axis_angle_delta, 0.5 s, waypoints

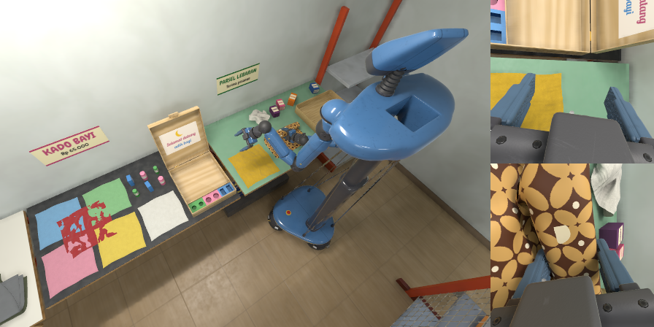R 496 19 893, 86 0 -51, 51 -1 86, 62. L 441 476 1136, 42 45 -79, 91 -19 37, 94. Base. Camera -316 1004 2323, 43 -33 -84, -55 -84 5

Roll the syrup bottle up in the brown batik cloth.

right position: 0.0 0.0 -0.2; rotation: -0.16 -0.99 0.07 0.3; gripper: 5.7
left position: -0.1 0.0 0.0
base: 0.0 0.0 0.0
